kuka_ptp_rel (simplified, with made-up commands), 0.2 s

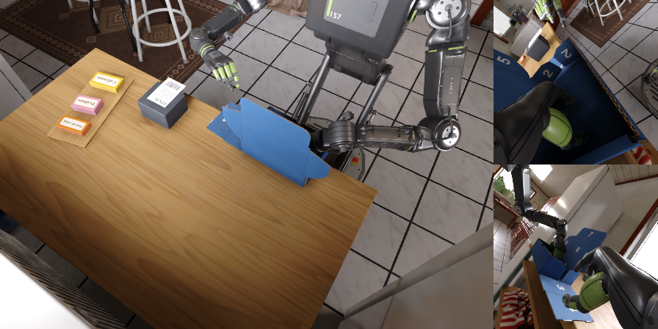R joints -26 37 22 105 127 -72 -90, 314 -266 78, 33 68 -66, 28 60 75, 30, tips 15 16 125, 15 78 126, 7 43 74, -10 40 66, -22 39 59. L joints 37 28 -51 101 67 -71 -43, 411 34 17, 10 -1 -100, 3 100 0, 31, tips 15 -14 124, 15 -77 125, 6 -44 74, -10 -40 66, -22 -39 59. Torso joints 403. Base. Camera 981 212 918, -44 -28 -85, -54 84 0

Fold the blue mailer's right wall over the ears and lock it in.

R: PTP_REL {A1 4.85, A2 -2.69, A3 -2.79, A4 -11.49, A5 1.50, A6 -6.07, A7 -7.48}
R: GRIP(29.9)
L: PTP_REL {A1 -0.06, A2 -0.02, A3 -0.02, A4 -0.21, A5 0.02, A6 0.12, A7 -0.19}
L: GRIP(29.0)
L: SET_index({index_x 0.1, index_y -1.0, index_z -0.1})
